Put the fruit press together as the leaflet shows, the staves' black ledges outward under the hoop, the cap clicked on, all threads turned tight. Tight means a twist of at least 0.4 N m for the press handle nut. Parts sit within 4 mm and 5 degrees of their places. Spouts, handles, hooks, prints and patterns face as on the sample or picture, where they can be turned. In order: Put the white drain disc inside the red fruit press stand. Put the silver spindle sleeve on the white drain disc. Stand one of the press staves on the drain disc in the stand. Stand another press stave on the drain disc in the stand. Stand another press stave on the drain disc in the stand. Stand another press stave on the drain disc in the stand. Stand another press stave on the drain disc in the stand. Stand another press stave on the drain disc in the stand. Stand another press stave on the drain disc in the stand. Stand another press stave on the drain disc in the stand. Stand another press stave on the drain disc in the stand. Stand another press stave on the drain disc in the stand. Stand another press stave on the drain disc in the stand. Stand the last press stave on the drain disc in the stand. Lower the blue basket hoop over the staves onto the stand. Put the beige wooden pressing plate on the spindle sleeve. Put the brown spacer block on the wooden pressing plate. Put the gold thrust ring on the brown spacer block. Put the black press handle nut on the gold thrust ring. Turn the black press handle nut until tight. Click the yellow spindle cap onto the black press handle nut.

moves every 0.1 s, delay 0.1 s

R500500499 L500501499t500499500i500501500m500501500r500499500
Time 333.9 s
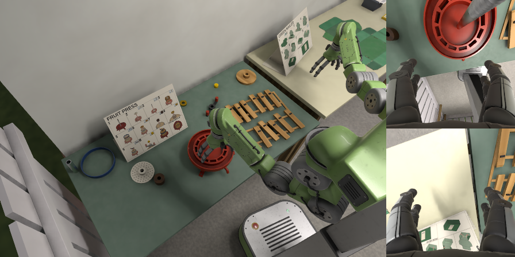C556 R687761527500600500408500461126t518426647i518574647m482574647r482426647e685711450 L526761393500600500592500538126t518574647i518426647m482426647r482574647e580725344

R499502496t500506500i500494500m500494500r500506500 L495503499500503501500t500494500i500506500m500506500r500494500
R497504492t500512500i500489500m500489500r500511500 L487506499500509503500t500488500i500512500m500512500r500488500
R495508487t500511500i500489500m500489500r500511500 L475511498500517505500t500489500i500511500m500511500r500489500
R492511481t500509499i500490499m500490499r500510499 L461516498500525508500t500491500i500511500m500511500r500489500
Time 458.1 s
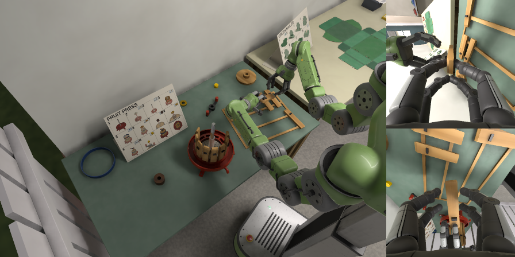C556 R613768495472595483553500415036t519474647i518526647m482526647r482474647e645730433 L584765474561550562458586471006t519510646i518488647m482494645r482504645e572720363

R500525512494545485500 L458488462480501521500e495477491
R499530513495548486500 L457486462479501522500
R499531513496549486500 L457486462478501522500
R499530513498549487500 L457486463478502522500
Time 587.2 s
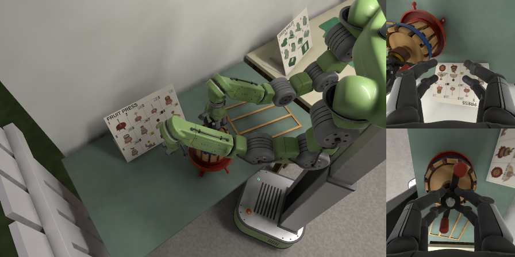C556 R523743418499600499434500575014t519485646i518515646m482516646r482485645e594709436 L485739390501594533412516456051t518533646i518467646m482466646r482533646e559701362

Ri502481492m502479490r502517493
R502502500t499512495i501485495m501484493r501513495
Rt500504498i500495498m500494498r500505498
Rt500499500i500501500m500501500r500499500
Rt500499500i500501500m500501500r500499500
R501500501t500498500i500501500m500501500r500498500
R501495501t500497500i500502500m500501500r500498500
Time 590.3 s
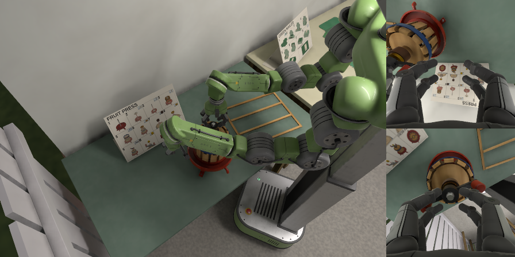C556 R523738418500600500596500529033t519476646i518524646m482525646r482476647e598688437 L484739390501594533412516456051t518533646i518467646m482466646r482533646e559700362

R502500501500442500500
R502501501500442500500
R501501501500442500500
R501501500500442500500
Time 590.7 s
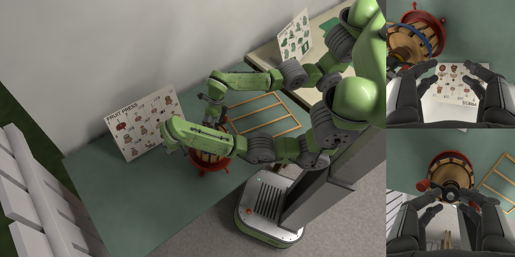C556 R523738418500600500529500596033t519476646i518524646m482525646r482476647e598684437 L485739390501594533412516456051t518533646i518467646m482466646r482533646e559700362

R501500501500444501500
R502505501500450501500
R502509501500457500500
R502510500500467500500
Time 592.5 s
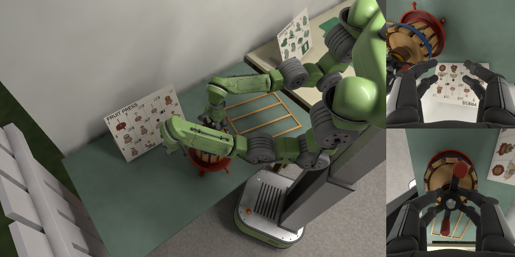C556 R523745418500600500436500577025t519480646i518521646m482521646r482480647e598685437 L484739390501594533412516456051t518533646i518467646m482466646r482533646e559701362

Rt500504500i500496500m500496500r500505500
R501500501500502500500t499500500i500500501m500501500r500501500
R501501501500511500500t500505497i500492497m500492497r500509496
R501501501500521501500t500512495i500483493m500483493r500518492
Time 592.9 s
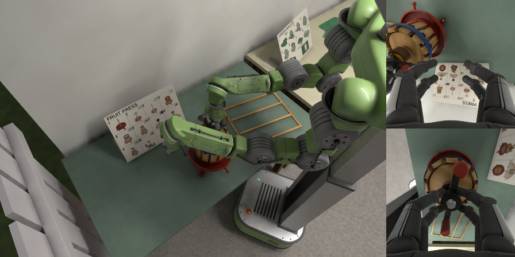C556 R523745418500600500439500579021t518482647i518520647m482520646r482482647e598686437 L484739390501594533412516456051t518533646i518467646m482466646r482533646e558701362

R501500501500533501500t500516493i500478490m500477490r500523489
R501500501500543500500m500479492r500521491
R501500501500550500500i500480492
R501500501500556501500
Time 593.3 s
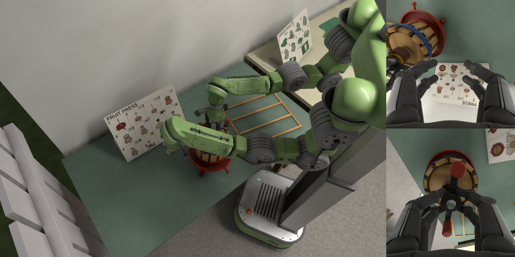C556 R523745418500600500498500600017t519484646i518517645m482517645r482485646e598689437 L484739390501594533412516456051t518533646i518467646m482466646r482533646e558701362

R502500501500558501500
R502500501499558500500
R501500501499558500500
R502500501500558500500
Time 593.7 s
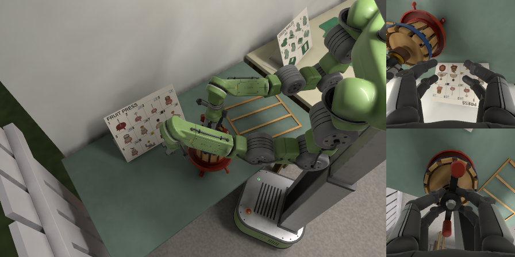C556 R523745418500600499568500573017t519484646i518517646m482517646r482485646e598695437 L484739390501594533412516456051t518533646i518467646m482466646r482533646e559701362

R502500500500558500500
R502500500500558500500
R502500500500558500500
R502500500500558500500
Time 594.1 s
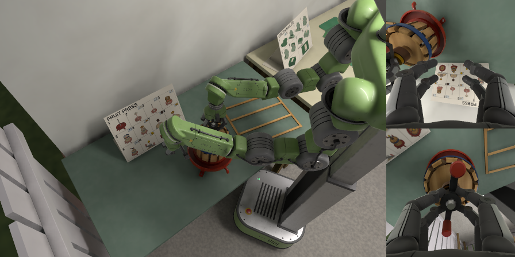C556 R523745418500600500599500484017t519484646i518516646m482517646r482485646e597700437 L484739390501594533412516456051t518533646i518467646m482466646r482533646e559701362

R502500500500558500500
R502500500500558500500
R502500500500558500500
R502500500500558500500
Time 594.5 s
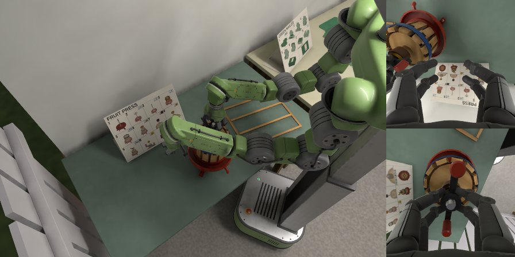C556 R523746418500600500551500414017t519484646i518516646m482517646r482484646e596705436 L484739390501594533412516456051t518533646i518467646m482466646r482533646e559701362

R502500500500558500500
R502500500499557500500e498500500
R502500500499558501500
R502500500500558500500e497498500
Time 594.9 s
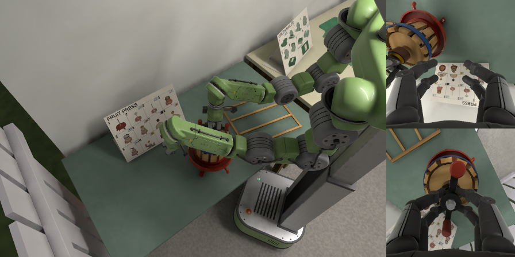C556 R523746418500600500478500402017t519484646i518516646m482517646r482485646e595708436 L484739390501594533412516456051t518533646i518467646m482466646r482533646e559700362

R502500500500558500500e497495500
R501500500500558500500e497496500
R501500500500558500500e497497500
R501500500499558500500e497496500
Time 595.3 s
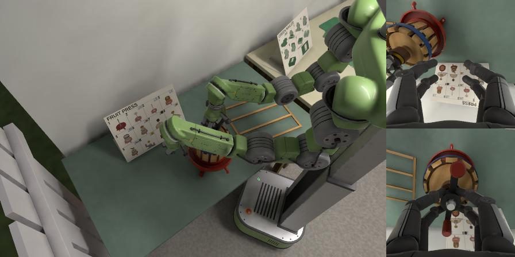C556 R523746418500600500407500464017t519484646i518517646m482517646r482485646e595708436 L485739390501594533412516456051t518533646i518467646m482466646r482533646e559700362

R501500500500556501500
R501500500500553501500e497502500
R501500500500541500500
R501500500499527500500
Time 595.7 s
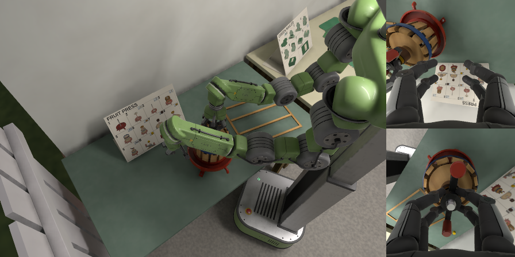C556 R523746418500600500405500532017t519484646i518517646m482517646r482485646e595709436 L484739390501594533412516456051t518533646i518467646m482466646r482533646e559700362

R501500500500517500500
R501500500500510500500
R501500500500505500500
hold
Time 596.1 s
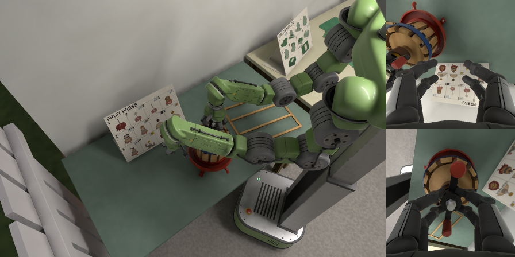C556 R523746418500600500416500554017t519484646i518517646m482517646r482485646e594710436 L484739390501594533412516456051t518533646i518467646m482466646r482533646e559700362

hold
Rt500511496i500485494m500484494r500516494
R501499501t500504498i500495498m500495498r500505498
Rt500499500i500501500m500501500r500499500
R501498500t500499500i500501500m500501500r500499500
R502491500t500499500i500502500m500502500r500499500
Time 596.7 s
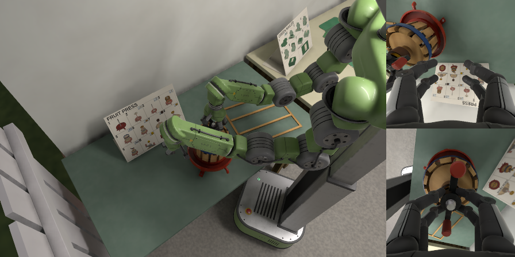C556 R523746418500600500416500554020t519482646i518518646m482519646r482483646e594709436 L484739390501594533412516456051t518533646i518467646m482466646r482533646e559700362

R502485500500498501500t500498500i500502500m500502500r500499500
R501486501500489500500t500495500i500504500m500504500r500495500
R501491501500479500500i500504500r500494500
R501496501500467500500t500496500
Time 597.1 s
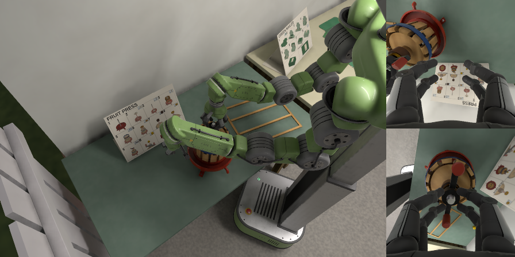C556 R523740418500600500410500544027t519479646i518521646m482522646r482479647e594705436 L485739390501594533412516456051t518533646i518467646m482466646r482533646e559700362

R502498500500457500500
R501499501500450500500
R501500501500445500500m500501500
R502501500500443500500
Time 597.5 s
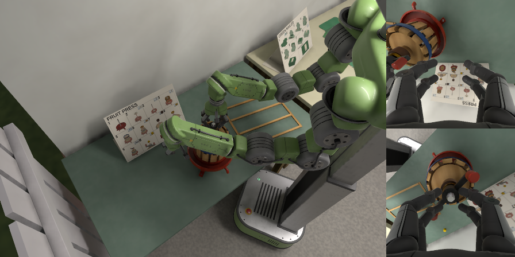C556 R523739418500600500402500478032t519476646i518523646m482524646r482476647e595701436 L484739390501594533412516456051t518533646i518467646m482466646r482533646e559700362

R502501500500442500500i500501500
R501501500500442500500
R501500501500442500500
R501500501500442500500
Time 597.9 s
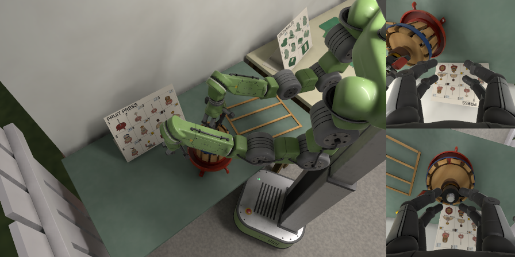C556 R523739418500600500464500407032t519476646i518524646m482524646r482476647e596697437 L484739390501594533412516456051t518533646i518467646m482466646r482533646e559700362

R501501500500442500500
R502501500501443501500
R502500500500442501500
R502500501500442500500
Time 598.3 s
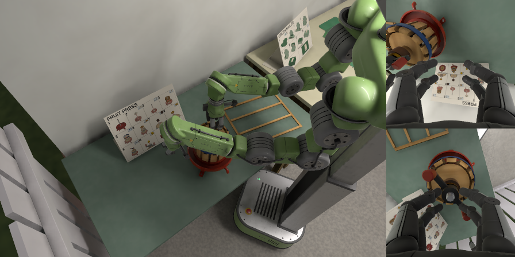C556 R523739418500600500548500412033t519476646i518524646m482524646r482476647e597693437 L484739390501594533412516456051t518533646i518467646m482466646r482533646e559700362

R501500501501442500500
R501501500500442500500
R501501500500442500500e499494500
R502501501500443500500e499499500
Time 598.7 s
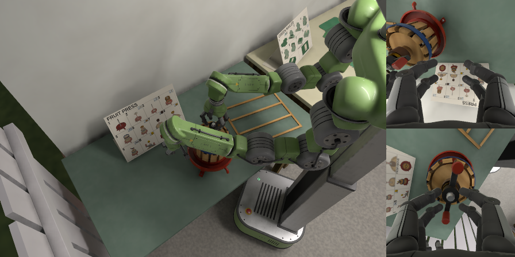C556 R523739418500600500598500481033t519476646i518524646m482524646r482476647e597689437 L484739390501594533412516456051t518533646i518467646m482466646r482533646e559700362

R502500501500443501500e499500500
R502500501500442501500e499499500
R502501501500442500500e498497500
R501501500500442500500e497496499
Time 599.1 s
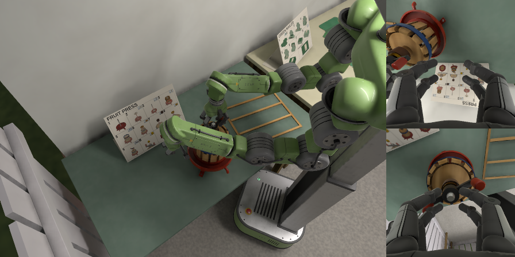C556 R523739418500600500584500554033t519476646i518524646m482524646r482476647e598690437 L484739390501594533412516456051t518533646i518467646m482466646r482533646e558701362

R501500500500442500500e498497500
R502501501500442500500e499497500
R502501501500442501500e499499500
R501502501500442501500
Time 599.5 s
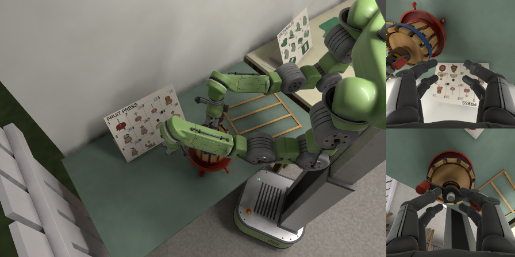C556 R523739418500600500502500600033t519476646i518524646m482524646r482476647e598690437 L484739390501594533412516456051t518533646i518467646m482466646r482533646e558701362

R501504500500444500500
R501507500500456500500
R502509501500469500500
R502508501500478500500
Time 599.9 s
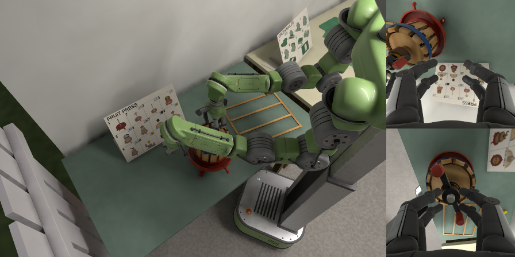C556 R523741418500600500443500582033t519476646i518524646m482524646r482476647e598688437 L485739390501594533412516456051t518533646i518467646m482466646r482533646e558701362

R502507501500485500500
R501509501500492501500
R501511500
R501507500
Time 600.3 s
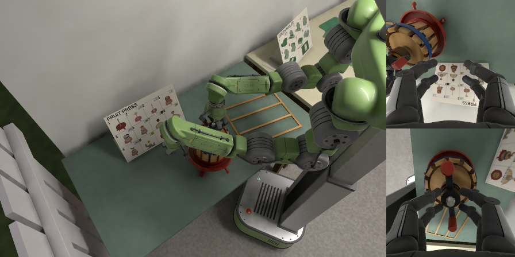C556 R523744418500600500428500570033t519476646i518524646m482524646r482476647e598689437 L484739390501594533412516456051t518533646i518467646m482466646r482533646e558701362

hold
R502501501
hold
Rt500502500i500498500m500498500r500503500
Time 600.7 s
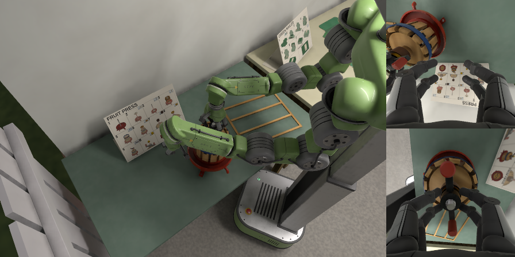C556 R523746418500600500429500570033t519476646i518524646m482524646r482476647e599690437 L484739390501594533412516456051t518533646i518467646m482466646r482533646e558701362

Rt500504500i500496500m500496500r500505500
R501501500m500496500r500505500
Rt500504500i500496500m500496500r500505500
Rt500504500i500496500m500496500r500505500
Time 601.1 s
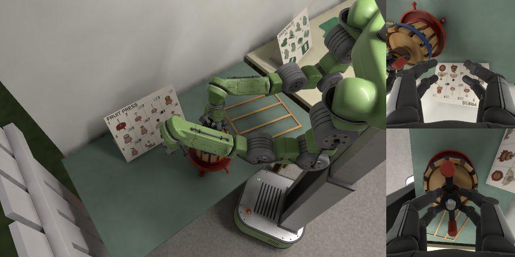C556 R523746418500600500429500570025t519480646i518521646m482521646r482480647e598690437 L484739390501594533412516456051t518533646i518467646m482466646r482533646e558701362

R502501501t500504500i500496500m500501500r500501500
R502501501500502500500t499500500i500499500m500498500r500503499
R501501501500511500500t499505498i500491497m500489497r500511496
R501501501500521500500t500510496i500484494m500482494r500518493
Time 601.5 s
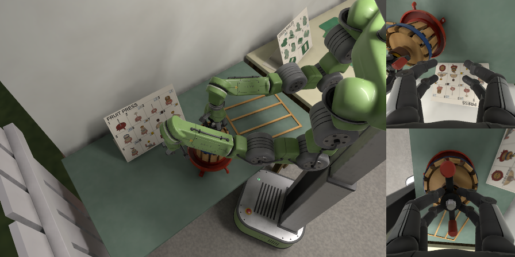C556 R523746418500600500431500572022t519481646i518520647m482521647r482481647e598690437 L484739390501594533412516456051t518533646i518467646m482466646r482533646e558701362

R501501501500533500500
R501501500500543500500t500510496i500486494r500516493
R501501500500551500500i500485494m500485494r500518493
R501501500500555500500t500511496i500483493m500484493r500519492
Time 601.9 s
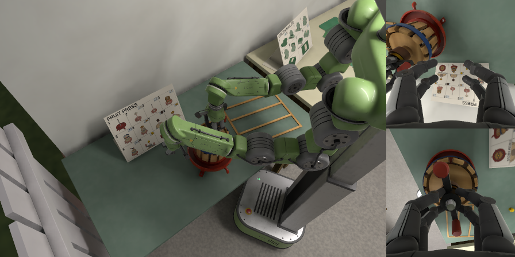C556 R523746418500600500489500599017t519484645i518517646m482517646r482484646e598694437 L485739390501594533412516456051t518533646i518467646m482466646r482533646e558701362

R501501500500557501500t500512495i500481492m500482492r500521491
R502501500500558501500t500513495i500480492m500481492
R502500501500558500500
R501501501499558500500
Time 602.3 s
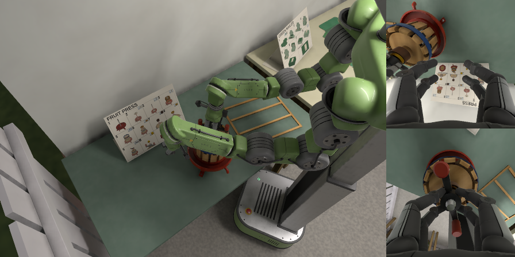C556 R523746418500600500560500580017t519484645i518517646m482516646r482484646e597699437 L484739390501594533412516456051t518533646i518467646m482466646r482533646e558701362

R501501500500558500500
R502500500500558500500
R502501500500558500500
R501501500500558500500
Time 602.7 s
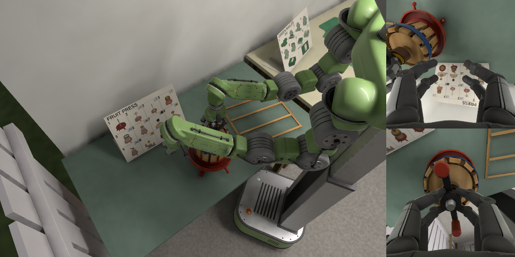C556 R523746418500600500600500506016t519484646i518517646m482516646r482484646e596703436 L484739390501594533412516456051t518533646i518467646m482466646r482533646e558701362

R502501500500558500500
R502501500500558500500
R502501500499558500500i500480491r500522490
R502501500499558501500e497500500
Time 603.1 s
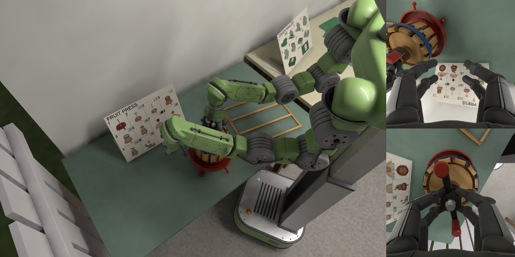C556 R523746418500600500560500420016t519484646i518517646m482516646r482484646e595708436 L484739390501594533412516456051t518533646i518467646m482466646r482533646e559701362

R502501500500558500500
R502501500500558500500e497497500
R501501500500559500500e498496500
R502501500500558500500e498496500
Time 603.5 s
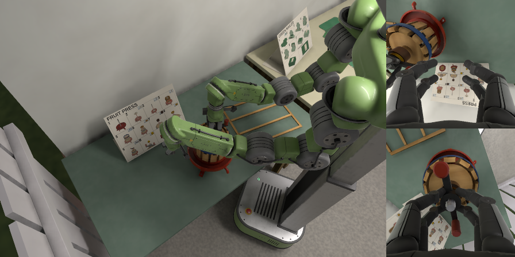C556 R523747418500600500477500403016t519484646i518517645m482516645r482484646e595708436 L484739390501594533412516456051t518533646i518467646m482466646r482533646e559700362

R502501500499558501500e498499500
R501501500499558501500e498499500
R502501500500555500500e498497500
R501501500500551500500e497497500
